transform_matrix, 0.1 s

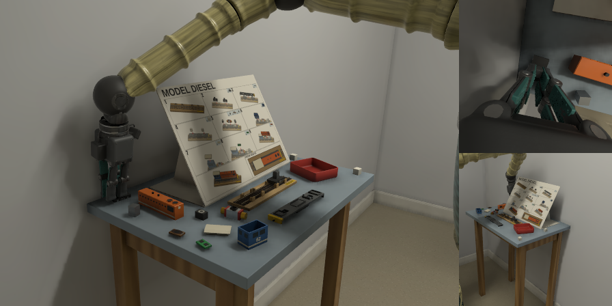R 878 -42 32, 14 -5 -99, -94 30 -15, 11. Camera 268 616 395, 40 -86 -30, -90 -43 1
matrix: -0.300 -0.943 0.145 0.878 -0.954 0.295 -0.053 -0.042 0.007 -0.154 -0.988 0.032; gripper: 0.011

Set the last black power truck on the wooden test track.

matrix: -0.299 -0.943 0.145 0.877 -0.954 0.295 -0.053 -0.042 0.007 -0.155 -0.988 0.038; gripper: 0.007
